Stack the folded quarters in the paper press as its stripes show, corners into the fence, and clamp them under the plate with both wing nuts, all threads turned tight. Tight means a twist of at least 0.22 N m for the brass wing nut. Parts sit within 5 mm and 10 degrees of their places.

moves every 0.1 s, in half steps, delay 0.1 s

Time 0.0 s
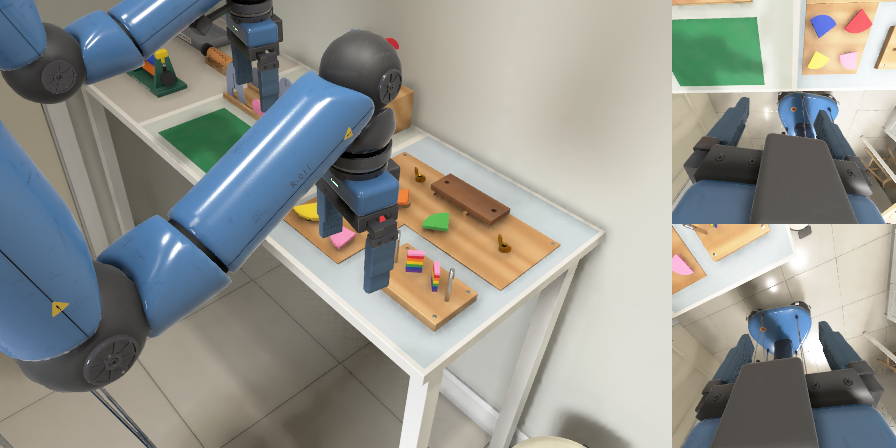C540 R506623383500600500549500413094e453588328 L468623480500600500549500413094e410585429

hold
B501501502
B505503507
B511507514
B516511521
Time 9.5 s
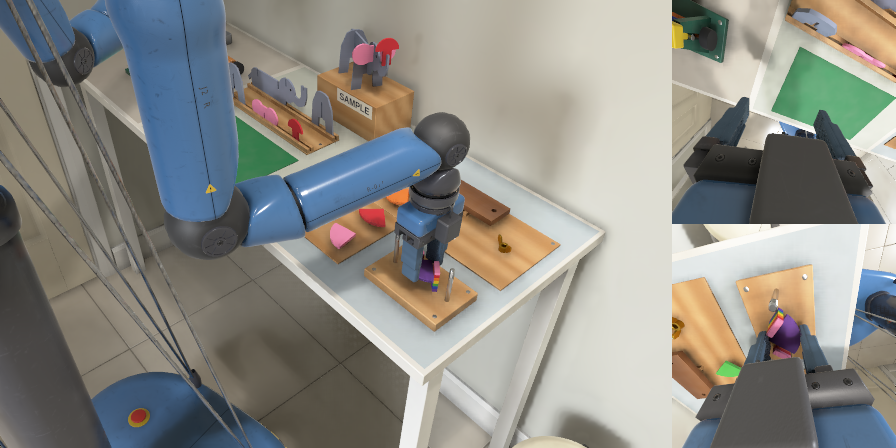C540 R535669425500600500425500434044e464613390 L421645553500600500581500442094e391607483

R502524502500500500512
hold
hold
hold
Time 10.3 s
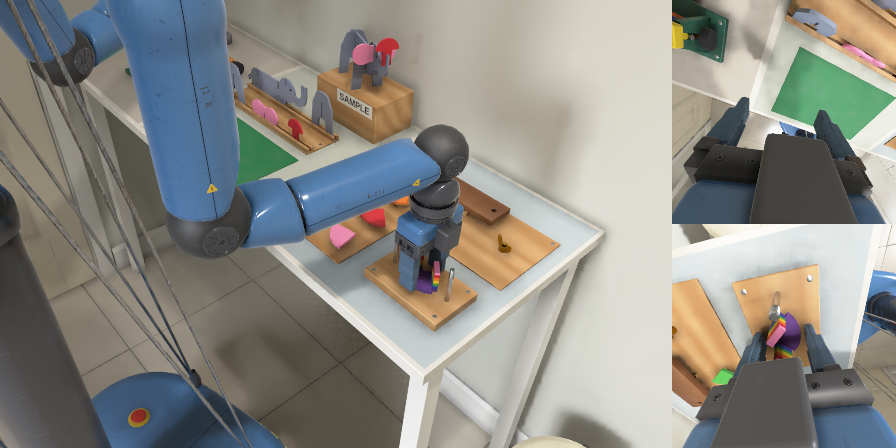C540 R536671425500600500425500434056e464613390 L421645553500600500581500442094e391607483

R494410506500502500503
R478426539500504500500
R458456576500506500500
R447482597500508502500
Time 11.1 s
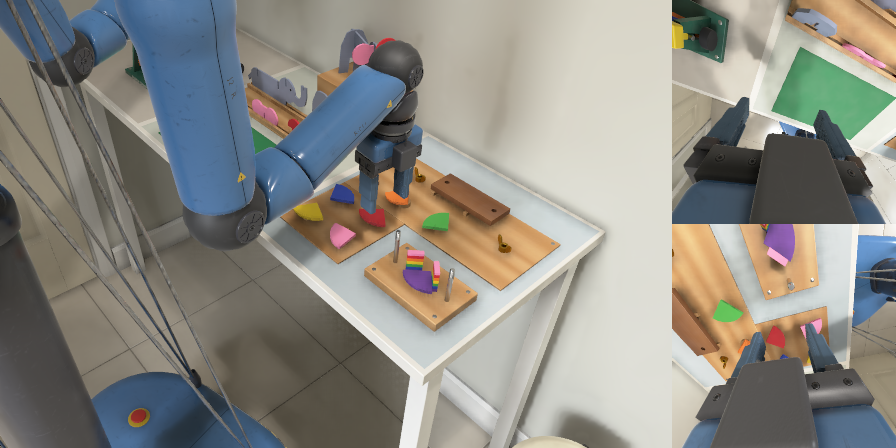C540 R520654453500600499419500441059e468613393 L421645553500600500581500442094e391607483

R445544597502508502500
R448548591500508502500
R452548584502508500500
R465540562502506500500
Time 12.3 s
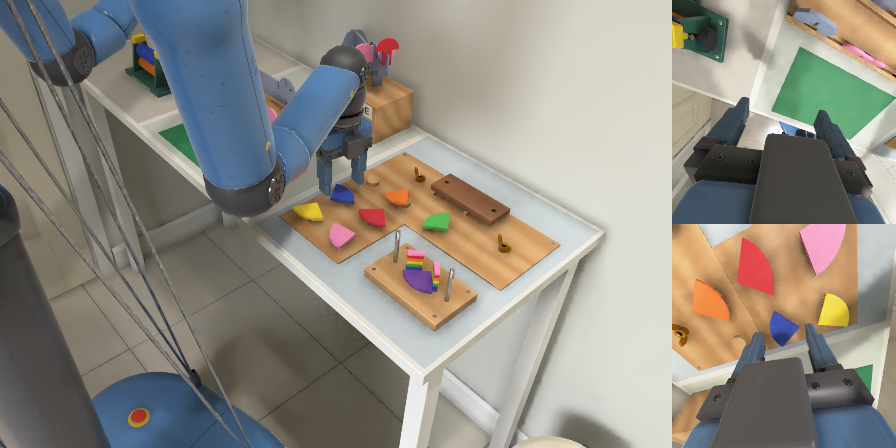C540 R504669480500600500414500448059e473611407 L421645553500600500581500442094e391607483

R498526500
R500522500502500500484
R500514500
hold
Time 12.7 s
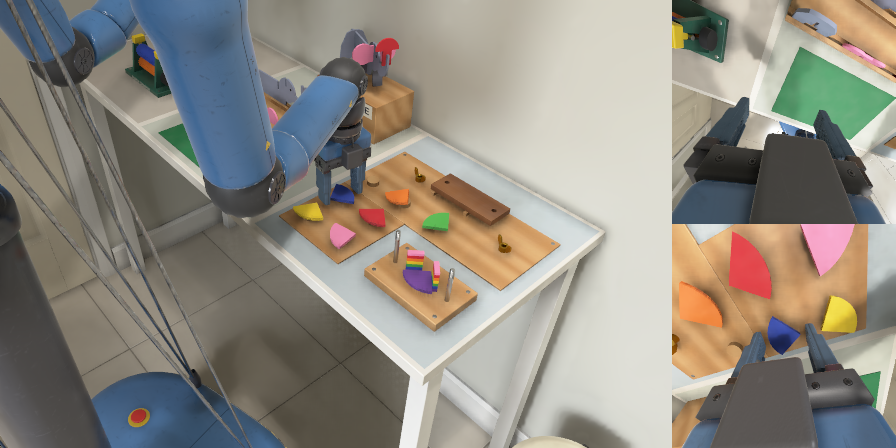C540 R504675480500600500414500449059e472611407 L421645553500600500581500442094e391607483

hold
hold
R500498500500500500497
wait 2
R500498500
R500484498
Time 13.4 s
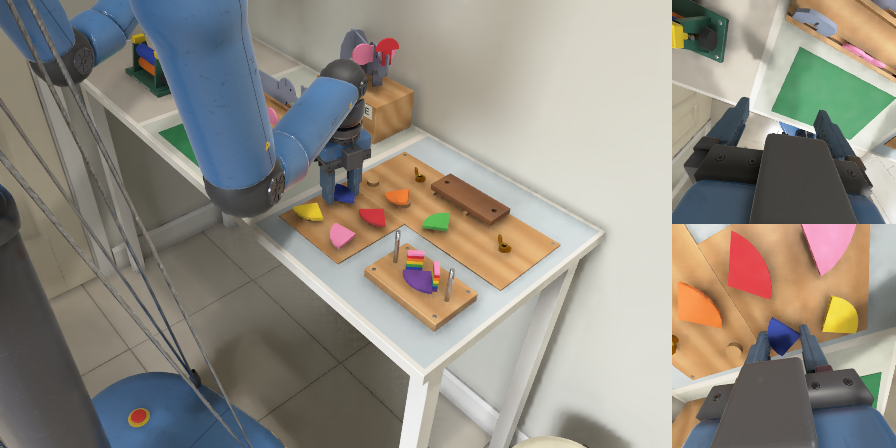C540 R504675480500600501414500449044e472611407 L421645553500600500581500442094e391607483

R502468496500494500500
R509456482500468500500
R518452465500438500500
R526458455500416500500
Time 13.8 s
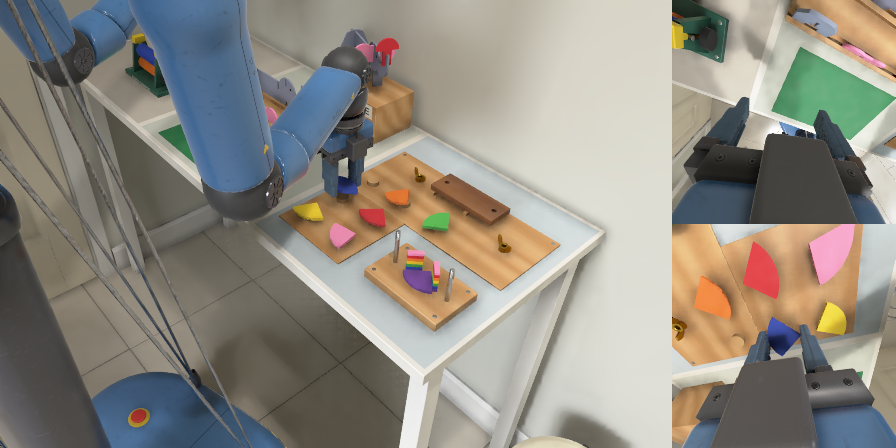C540 R506666476500600501429501429044e472612404 L421645553500600500581500442094e391607483

R529468446498406500500
R531470444498400500500
R531470444500398500500
R529470444500398498500
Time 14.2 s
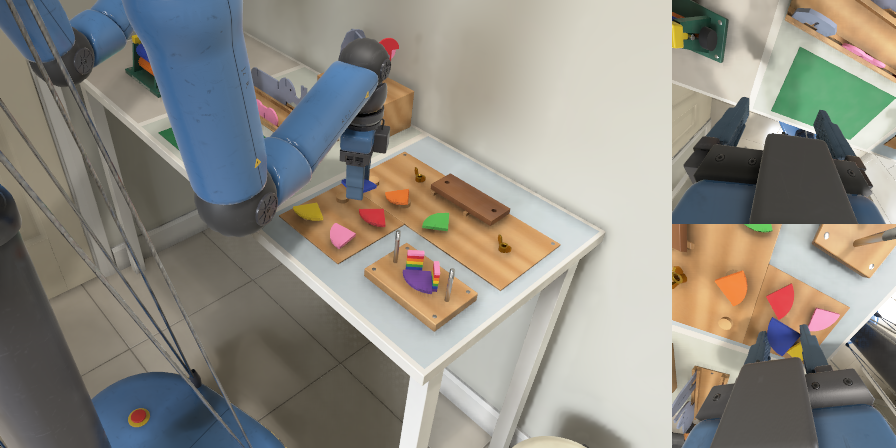C540 R513659464499600501496501400044e470613398 L421645553500600500581500442094e391607483

R529474442500398498500
R531480442500400500500
R531486442498402500500
R531492442498402498500
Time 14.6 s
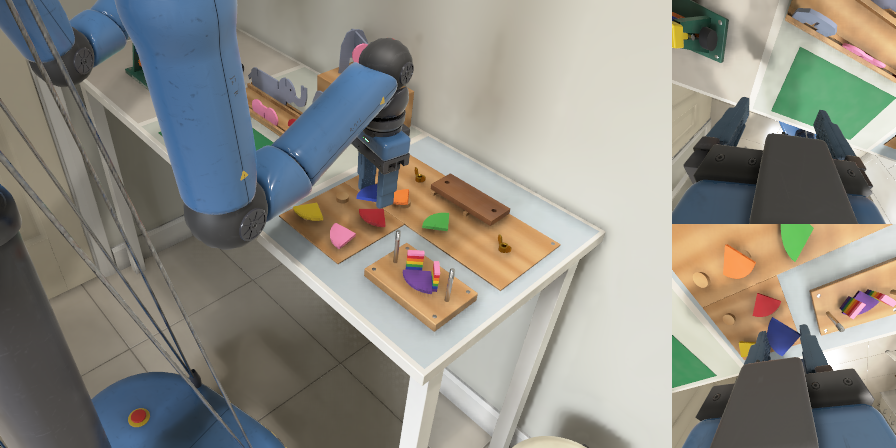C540 R520654452499600501566501425044e468613393 L421645553500600500581500442094e391607483

R531498442500404498500
R533500442500404500500
R533500440498402498500
R531500440500402498500
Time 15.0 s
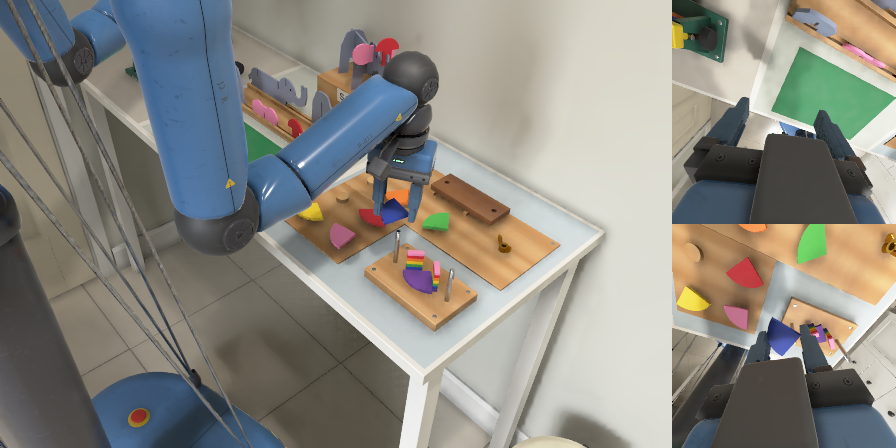C540 R526654440499600501598501480044e466613391 L421645553500600500581500442094e391607483

R531500442500404500500
R531506444500408498500
R529518448500416498500
R518528465498440498500
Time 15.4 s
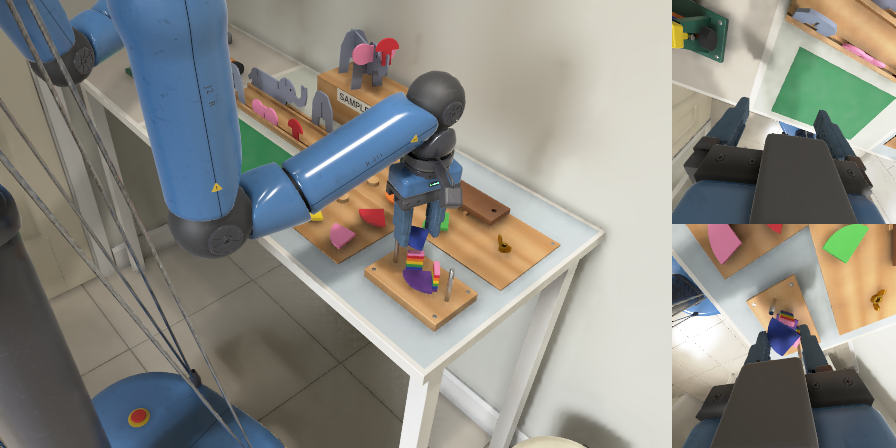C540 R534656426499600501583500555044e464613390 L421645553500600500581500442094e391607483

R507534486498472498500
R502526496
R500512498
R500502500500500500500
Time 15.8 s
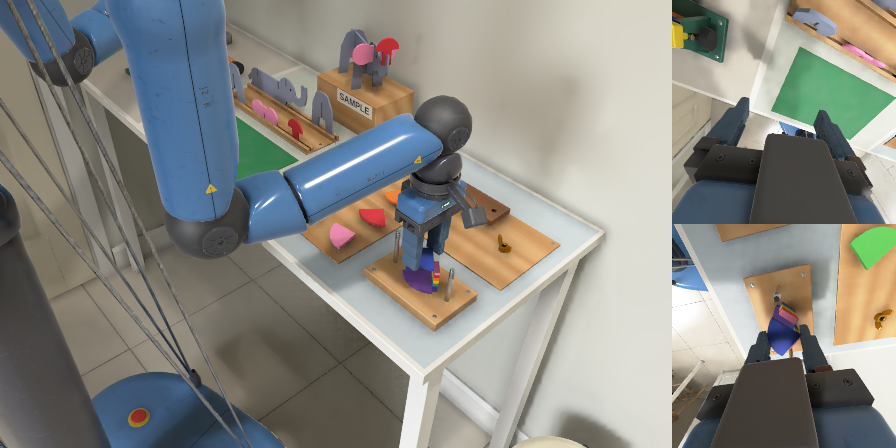C540 R535661424500600500576500565044e464613390 L421645553500600500581500442094e391607483

hold
hold
R500506500
R500518502498500500500
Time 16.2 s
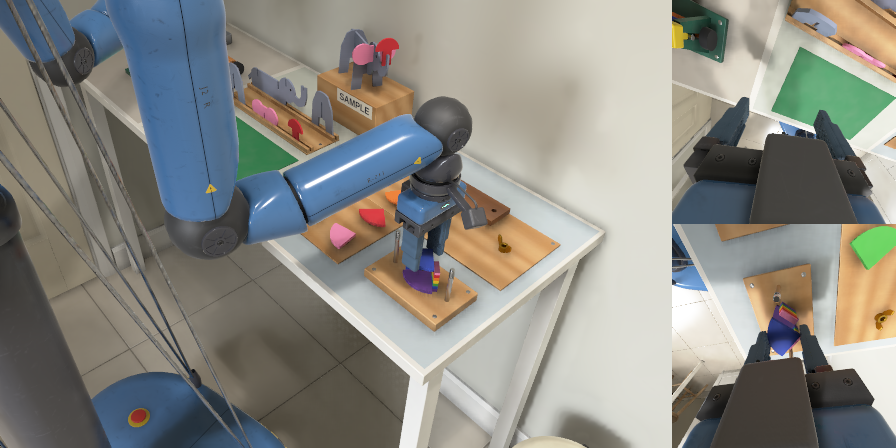C540 R535661424500600500576500565044e464613390 L421645553500600500581500442094e391607483

R500534502496500500500
R502546502
R502540502
R502526502500500500512
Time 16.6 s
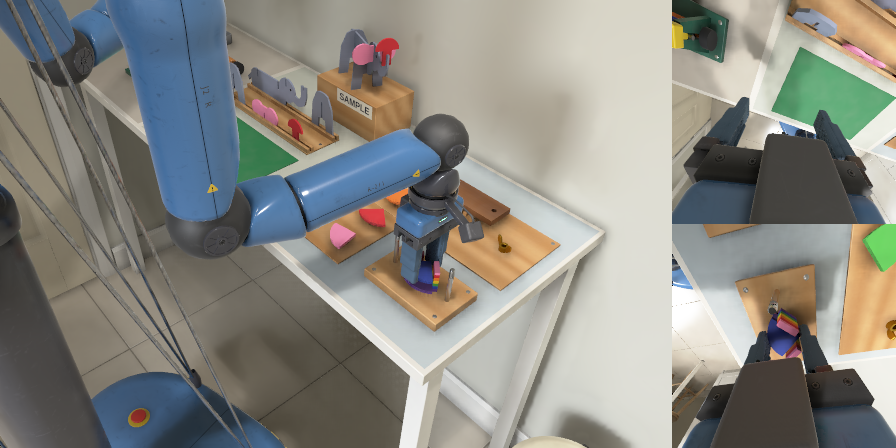C540 R535669425499600498576501565044e464613390 L421645553500600500581500442094e391607483

R502512502
R502504500
hold
hold
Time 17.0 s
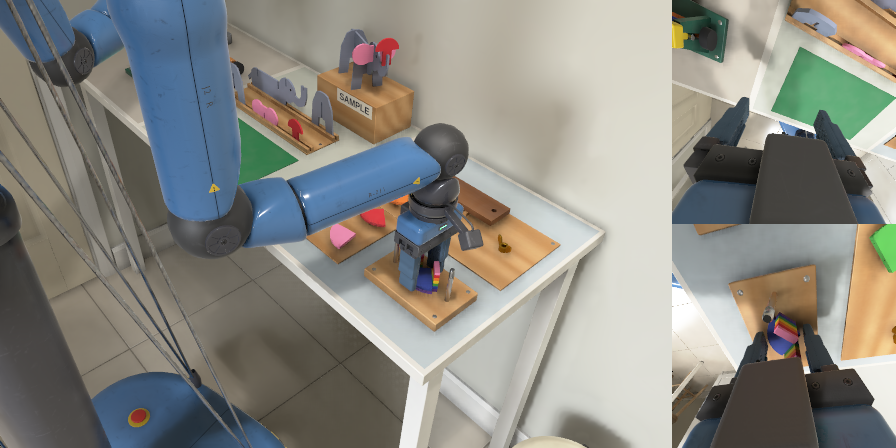C540 R536672425500600498576501565056e465613390 L421645553500600500581500442094e391607483

R500488500
R500470500
R500442502500504500500
R502410508500508500500
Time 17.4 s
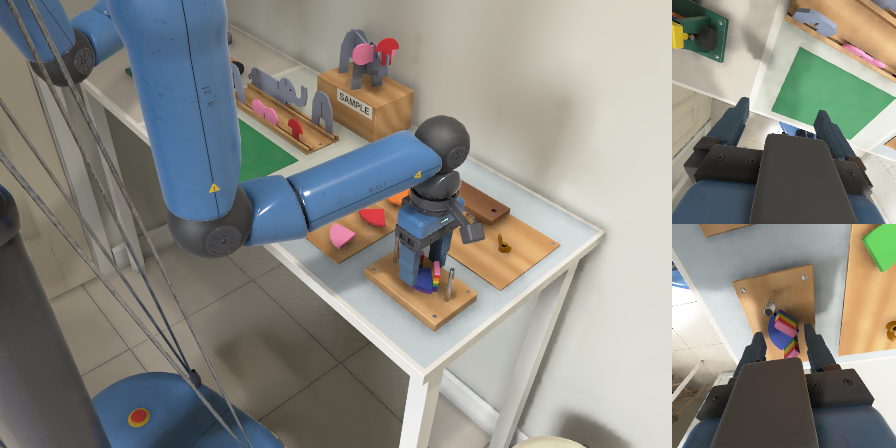C540 R536665425500600499576501565056e465613390 L421645553500600500581500442094e391607483

R509420530500534500503
R521456561502570500500
R528486581502594500500
R530500585502600500500
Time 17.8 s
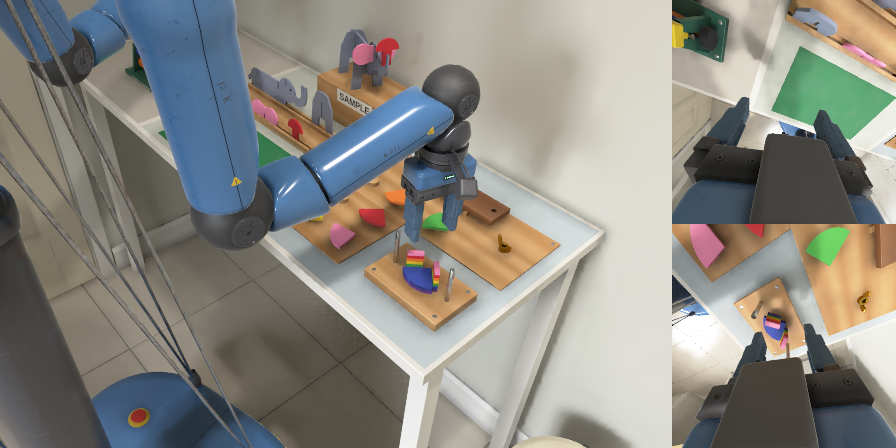C540 R540654437500600499597500523056e474613396 L421645553500600500581500442094e391607482

R528514581502602500503
R524532577500606500500
R521546569500602500500
R521552557502594498500
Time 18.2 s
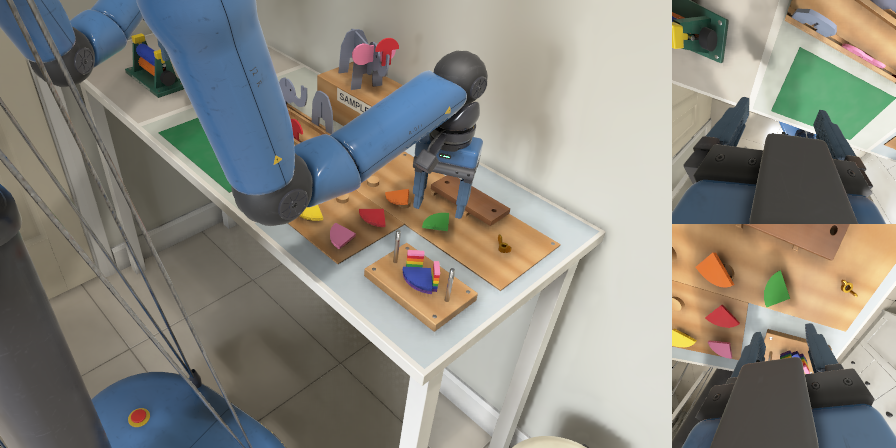C540 R545659452500600499590500456059e481611403 L422645553500600500581500442094e391607483

R516548545502576498500
R509536530502550500500
R505522514502526500500
hold
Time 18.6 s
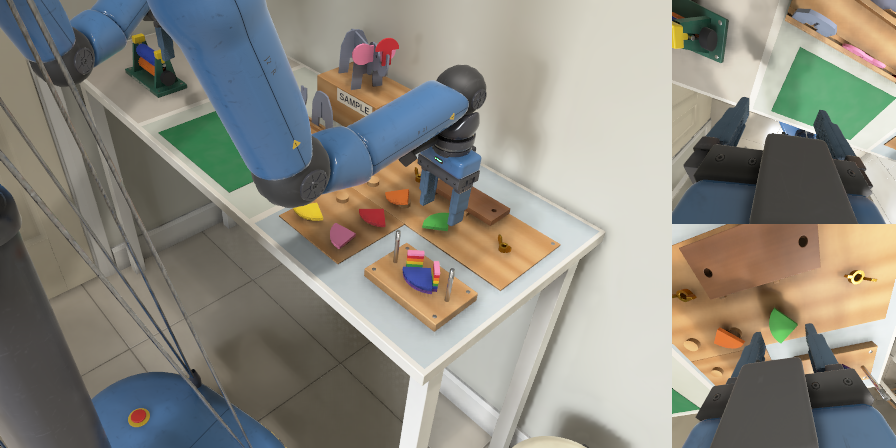C540 R548668461500600500557500418059e487609409 L422645553500600500581500442094e391607483

hold
R500500498500500500500
hold
R500500500
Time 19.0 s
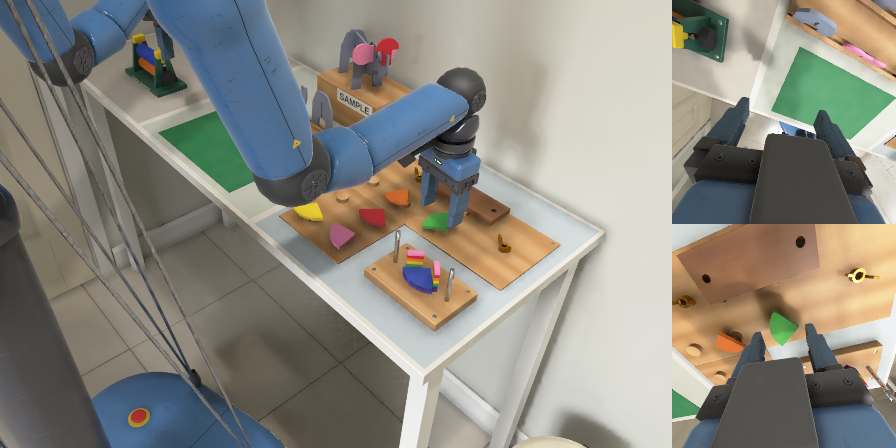C540 R548669461500600500557500418059e487609409 L421645553500600500581500442094e391607483

R500506500
R500518500
R500524498
R500524498
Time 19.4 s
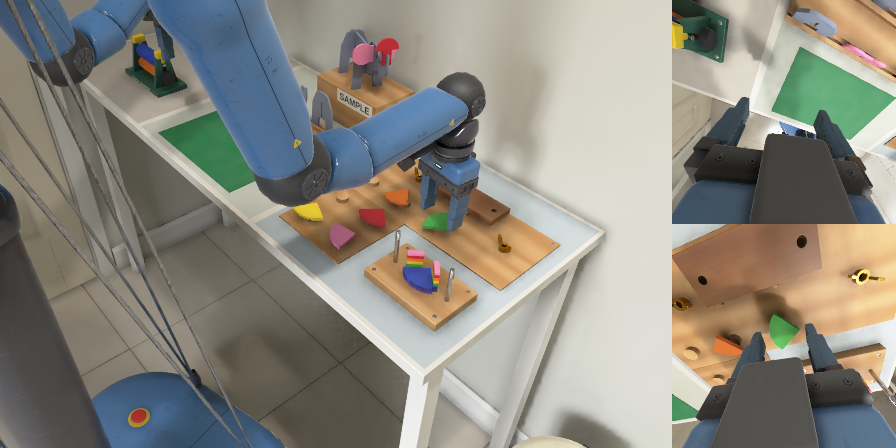C540 R548672461500600500557500418059e487609409 L421645553500600500581500442094e391607483

R500520500500500500484
hold
hold
hold
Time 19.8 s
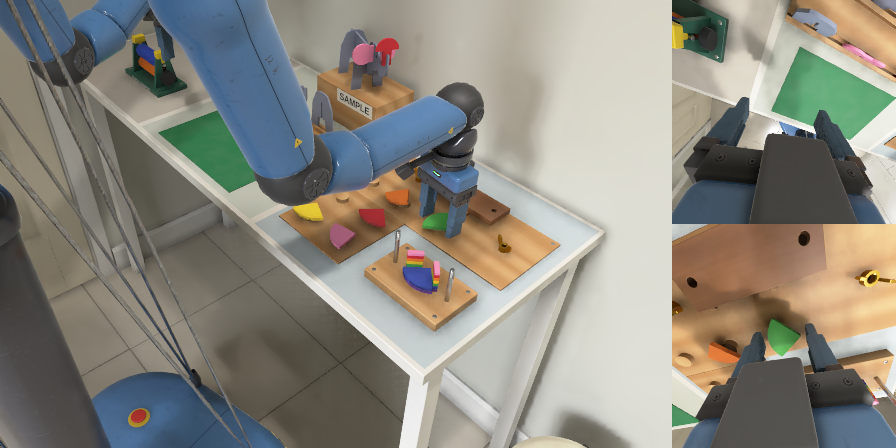C540 R548675461500600500557500418055e487609409 L421645553500600500581500442094e391607483

hold
R500500498500500500497
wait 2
R500492500
R500478500
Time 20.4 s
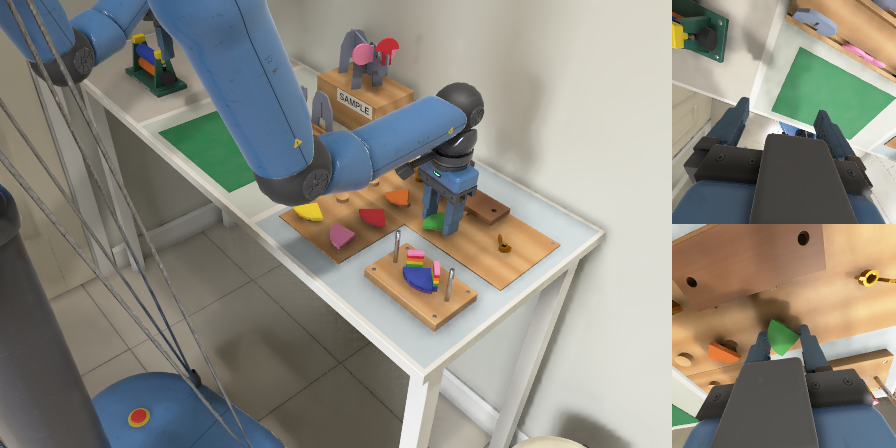C540 R548675461500600500557500418044e487609409 L421645553500600500581500442094e391607483

R498458492500488500500
R491442476500462500500
R486434461500436500500
R481436447500414500500
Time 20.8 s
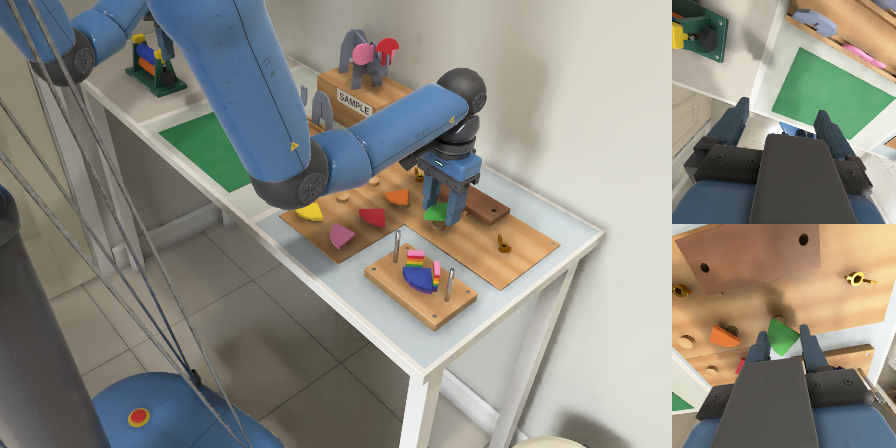C540 R547666459500600500567500426044e486609407 L422645553500600500581500442094e391607483

R477446435500402500500
R474462427500400500500
R472478421498398500500
R470492417498398500500
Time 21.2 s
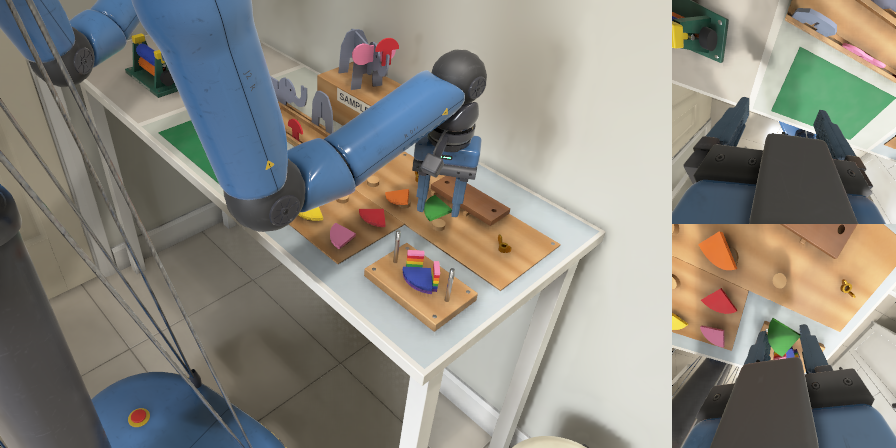C540 R542655445500600501599500486044e478612399 L421645553500600500581500442094e391607483

R470504419498404500500
R474516429500418500500
R481526449500440500500
R491534474498468500500
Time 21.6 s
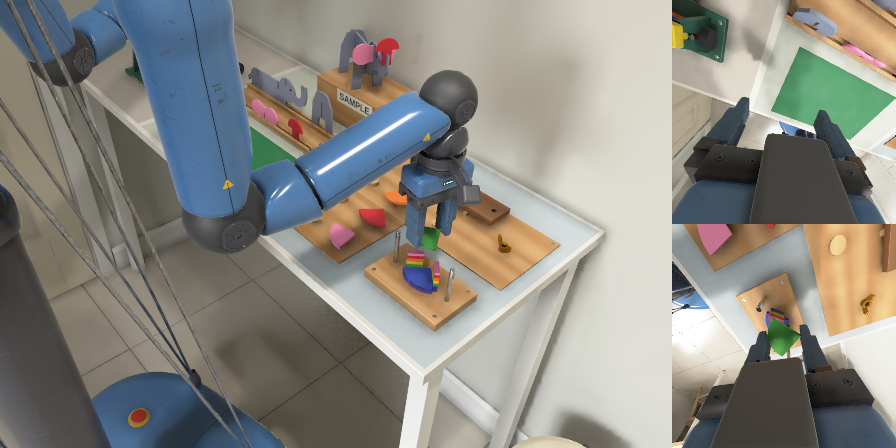C540 R536655428500600501584499555044e467613391 L421645553500600500581500442094e391607483

R498530492
R502516500
hold
R500498500
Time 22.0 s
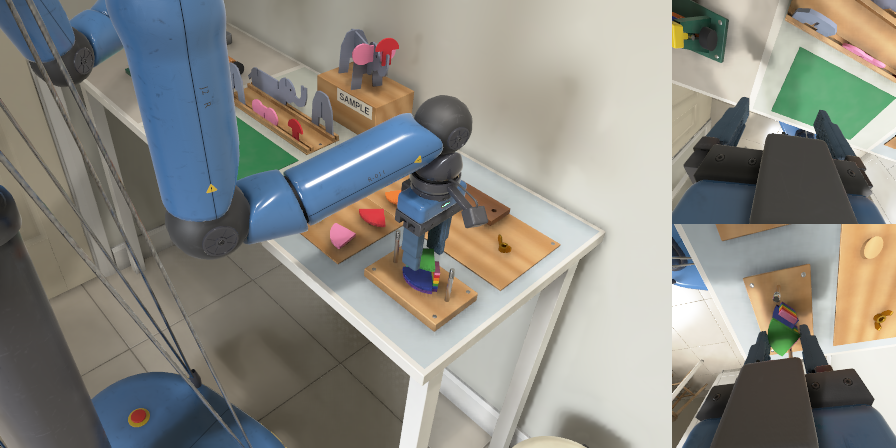C540 R535661424500600500575500566044e464613390 L421645553500600500581500442094e391607483

hold
R498504500
R498516500
R498526500
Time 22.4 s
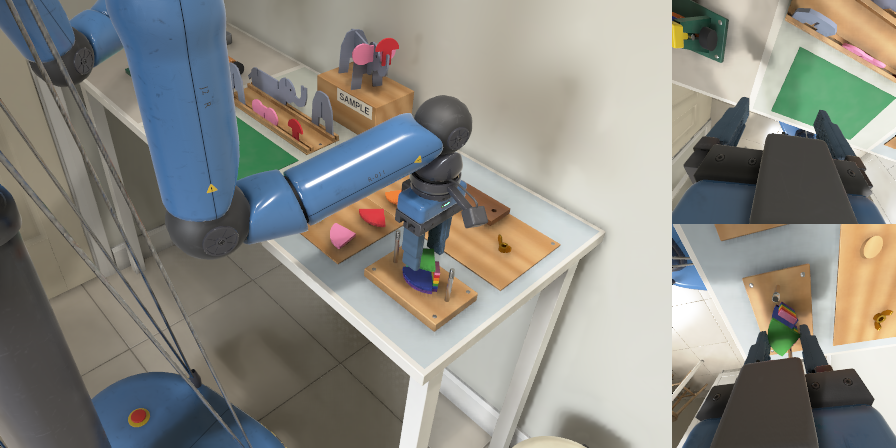C540 R535661424500600500575500566044e464613390 L421645553500600500581500442094e391607483

R500536500
R502536502
R502526502
R502512502502500500512
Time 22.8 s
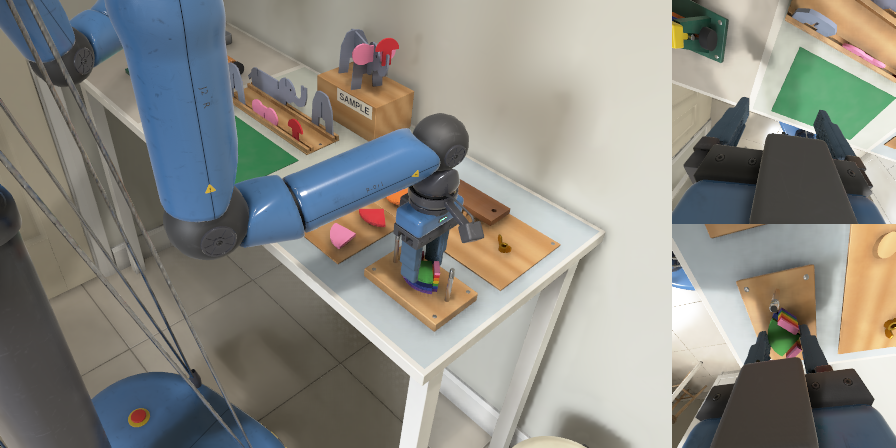C540 R535668425500600500575500566044e464613389 L421645553500600500581500442094e391607483

R500504502
hold
hold
hold
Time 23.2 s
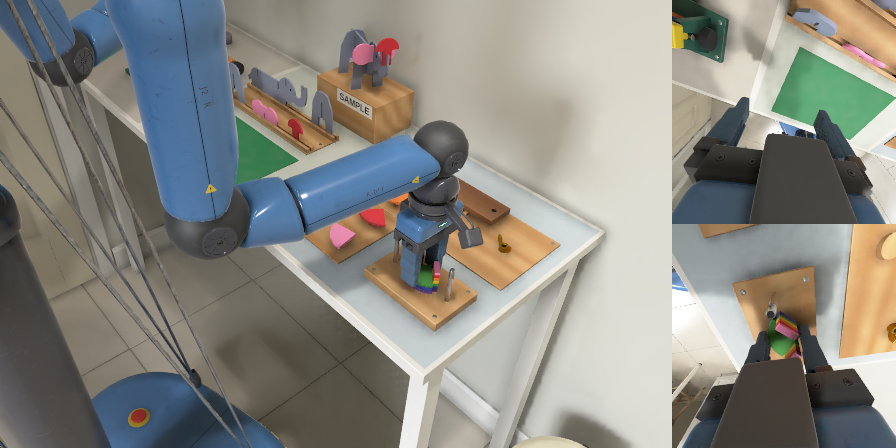C540 R535670425500600501575500566044e464613389 L421645553500600500581500442094e391607483

hold
R500492500
R500478500
R500454500
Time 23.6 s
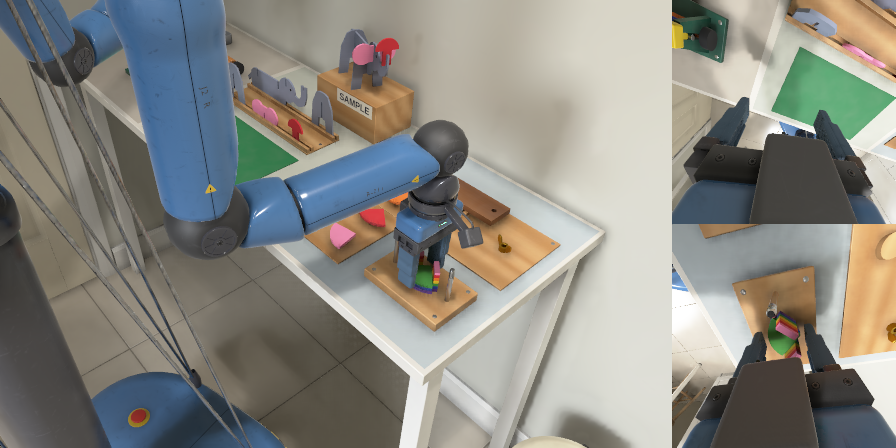C540 R535669425500600501575500566056e464613389 L421645553500600500581500442094e391607483

R496424502
R479422519500496500503
R450452549498488500500
R427482572498484500500
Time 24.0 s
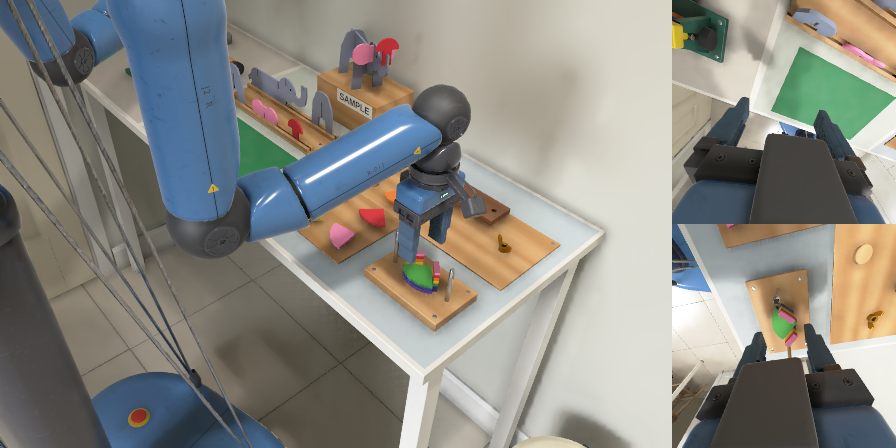C540 R532654428500600501574499567056e464613389 L422645553500600500581500442094e391607483

R418496580500482500500
R416502580502482502503
R418510580502482502500
R420522580500482500500
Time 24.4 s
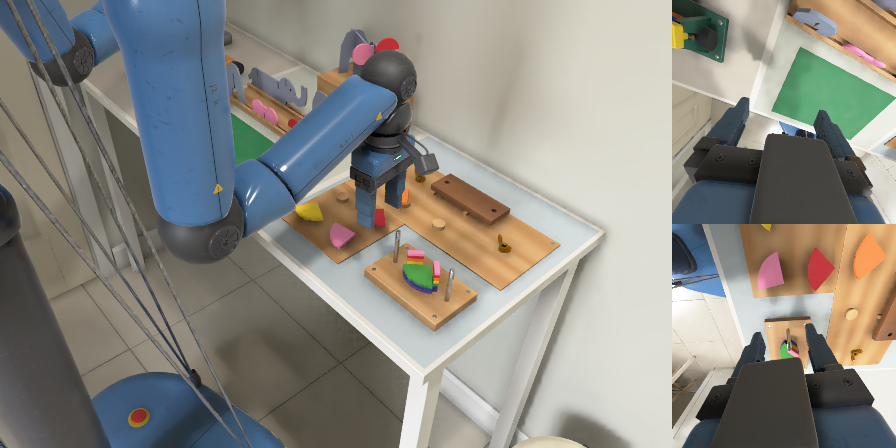C540 R514654445501600500564500577059e463613387 L421645553500600500581500442094e391607483

R422538576500482502500
R427548572502484502500
R431550570502484502500
R443544557502486502500
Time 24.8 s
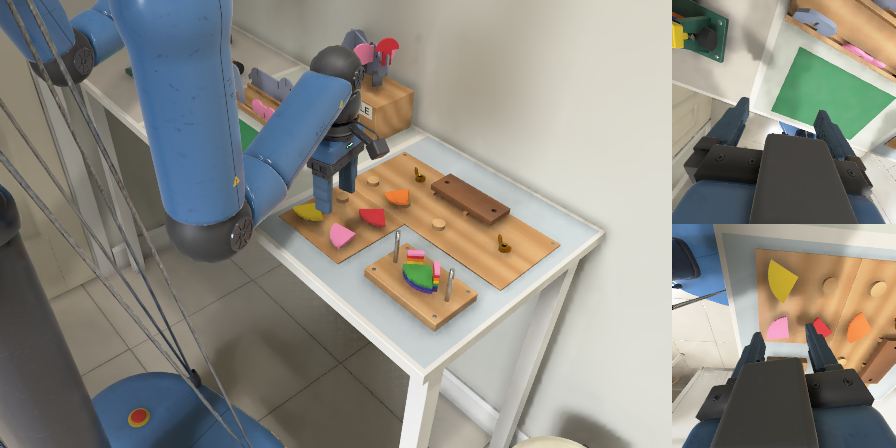C540 R497662462501600500554500584059e465613390 L421645553500600500581500442094e391607483

R462532536502492500500
R479522519502496500500
hold
R498502502
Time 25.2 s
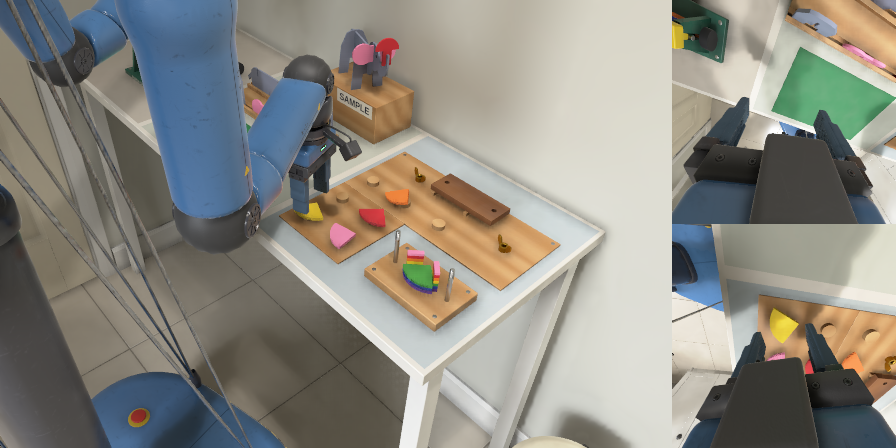C540 R490669469501600500549499587059e466613392 L421645553500600500581500442094e391607483

hold
hold
R500514500498498502500
R500526500
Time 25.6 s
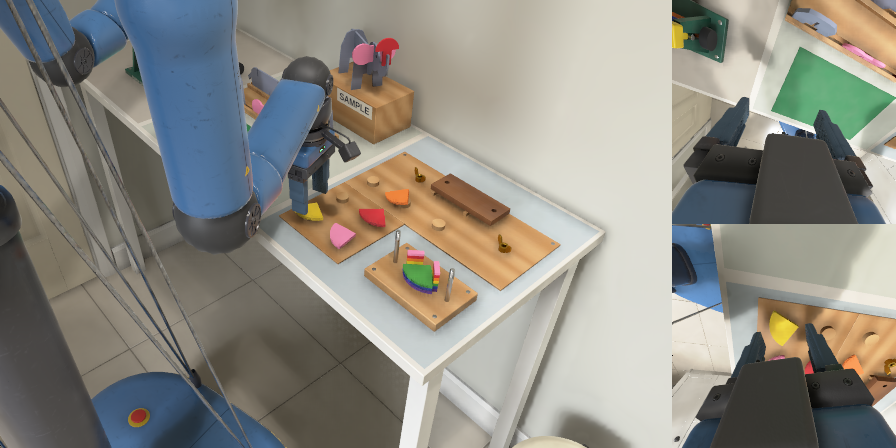C540 R490669469500600500549499587059e466613392 L421645553500600500581500442094e391607483

R500526500
R500522500
R500514500
hold
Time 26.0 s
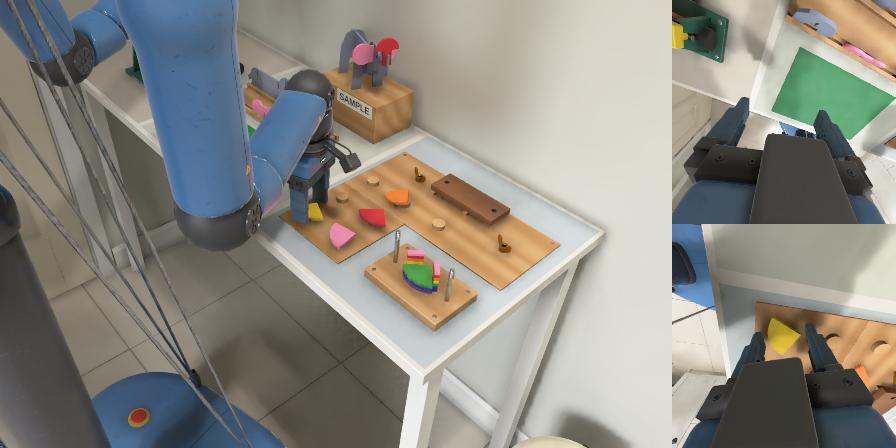C540 R490675469500600500548501588059e466613393 L421645553500600500581500442094e391607483

hold
R500498500500500500484
hold
hold
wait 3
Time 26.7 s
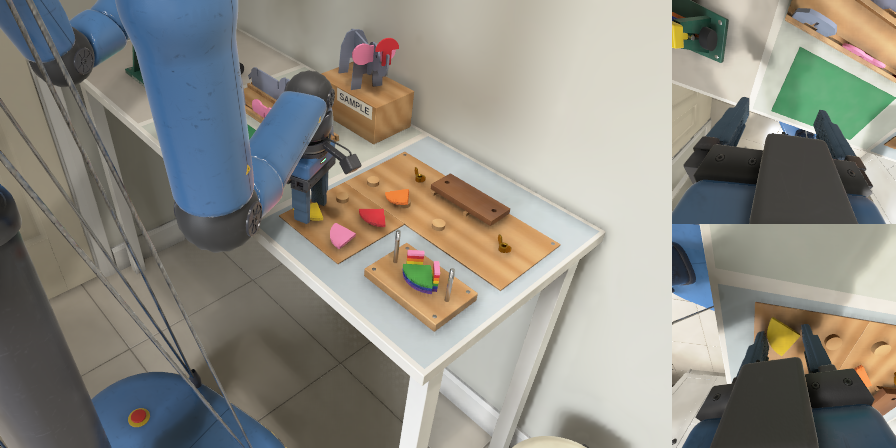C540 R490675469500600500548500588044e466613393 L421645553500600500581500442094e391607483

R500500500500500500497
hold
R500498498
R500486500
R504470498
R519452481500504500500
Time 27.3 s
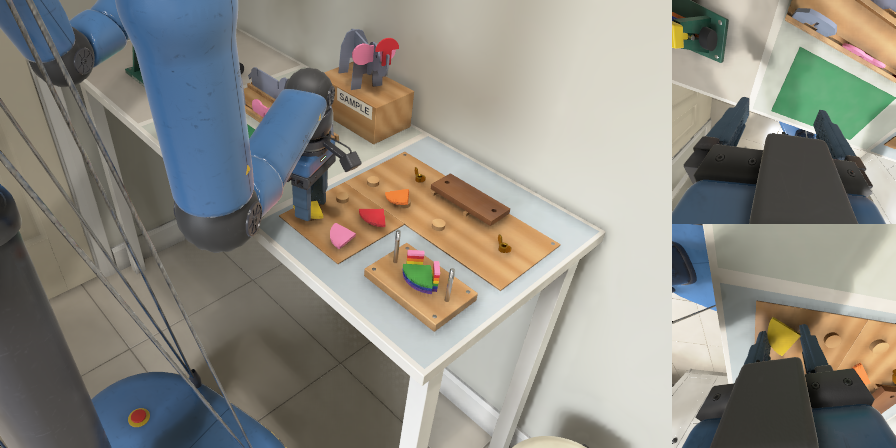C540 R490673469500600500548500588044e466613393 L421645553500600500581500442094e391607483

R538442460500510500500
R555442445500514500500
R565448435500516500500
R571454428498516500500
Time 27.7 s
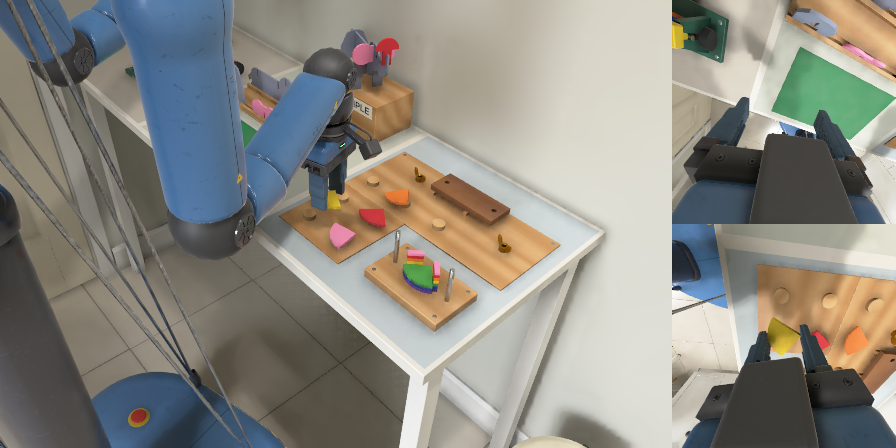C540 R502659458499600501556500583044e464613388 L421645553500600500581500442094e391607483

R572464426498516498500
R576478424498518498500
R578490422498518500500
R578498422498516500500
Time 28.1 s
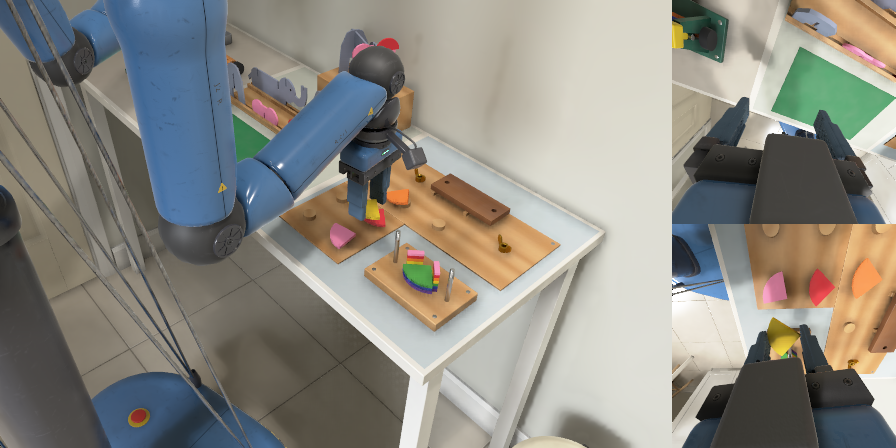C540 R516654443499600500565500576044e463613387 L421645553500600500581500442094e391607483

R578502424498516498500
R573514430498516498500
R559528441500512498500
R534534464500506498500
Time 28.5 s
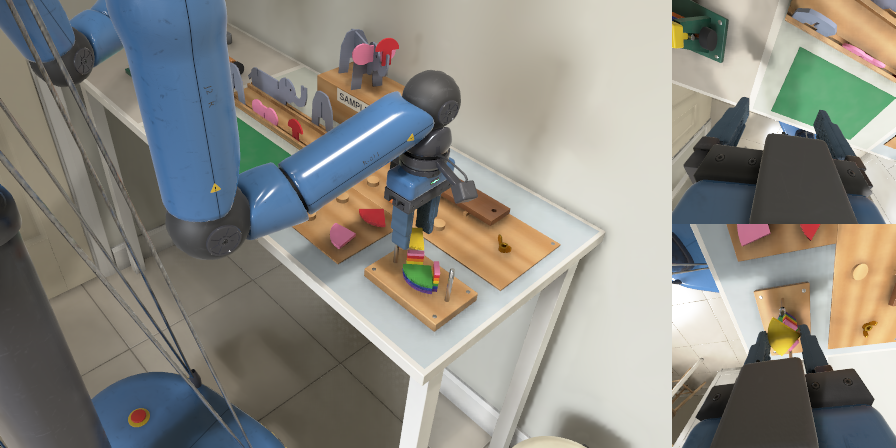C540 R532655428499600500574501568044e464613390 L421645553500600500581500442094e391607483

R511532487
R502518498
R500506500
hold
